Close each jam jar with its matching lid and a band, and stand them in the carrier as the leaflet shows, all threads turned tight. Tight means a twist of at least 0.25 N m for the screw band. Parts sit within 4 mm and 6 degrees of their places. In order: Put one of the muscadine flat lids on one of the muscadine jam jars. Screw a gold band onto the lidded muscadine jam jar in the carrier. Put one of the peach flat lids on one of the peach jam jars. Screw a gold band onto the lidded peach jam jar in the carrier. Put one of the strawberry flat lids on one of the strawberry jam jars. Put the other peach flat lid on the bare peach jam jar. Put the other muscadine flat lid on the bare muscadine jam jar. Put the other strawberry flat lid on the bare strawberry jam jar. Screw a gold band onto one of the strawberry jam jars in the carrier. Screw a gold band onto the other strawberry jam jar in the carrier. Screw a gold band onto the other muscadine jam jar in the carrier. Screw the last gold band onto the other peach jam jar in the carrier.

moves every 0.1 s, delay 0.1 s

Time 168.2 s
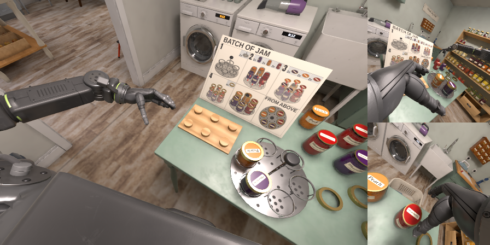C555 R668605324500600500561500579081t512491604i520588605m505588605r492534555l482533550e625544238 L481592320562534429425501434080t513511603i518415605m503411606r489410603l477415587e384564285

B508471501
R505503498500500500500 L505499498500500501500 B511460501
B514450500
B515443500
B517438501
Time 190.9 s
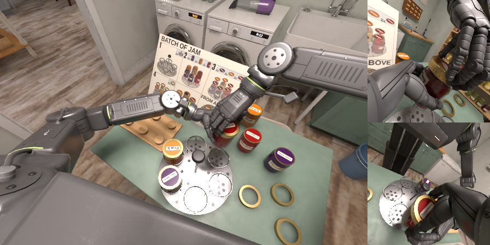C556 R531596309500600500409500458066t512497605i518575606m503576606r489572602l477574592e604539271 L531610312550534421415500447066t512499605i518421606m503420605r489421602l477425592e421590306

R499498499500565500500 Lt504454490i499524499m500515498r501509501l500499500
R498498500501567500500e510454472 Li500524499m500516499l500501500
R498498499501560501500 Li500525499l500502501
R498498499501552501500e483438487 Lr501509500
R499498499500544501500 Li499525499l500501500
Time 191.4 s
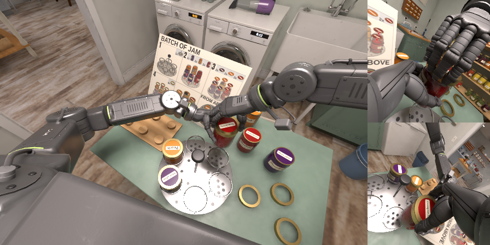C555 R531596311501600500405501531066t512498605i519575606m503577606r489573602l477574592e608528263 L531610312550534421415500447064t513497605i518421606m503420605r489420602l477425592e420590306

R500498498500540500500e464440497
R500498497499539500500e482472499
R500499497499540499500 Ll500499500
R500499499500543500500
R501499501501552499500
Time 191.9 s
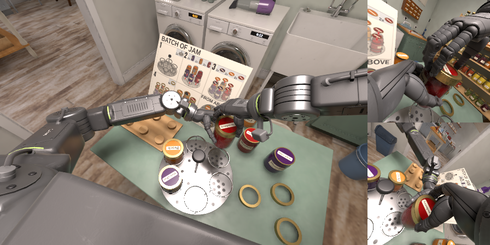C555 R531596310500600499434501575066t512499605i519576606m503577606r489573602l477574592e602512261 L531610311550534420415500447064t514498605i518421606m503420605r490421602l477425592e421591306

R501499502501560499500
R500498501500566499500t502542496i497476499r502491500e471505531 L498498502t501456490l500501500
R500498501500569500500e453488533
R500499500500570499500e434473532
R501499499500569499500e424465526
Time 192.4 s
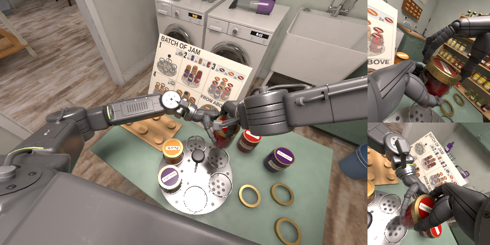C555 R531596312499600499506501600066t514499605i517577606m503578606r489574603l477574592e597516269 L531610312550534420415500447064t515498605i517422606m503421606r489422602l477426592e421590306

R502499498500565498500t500541495i499475497r501492500e421463518 Lt500455490l500498500
R502499498500559498500e429470511
R502498498500548498500e442478506
R502498498500537499500e455485502 Lt499455489m501515498r501508500l500501500
R502498498500528499500
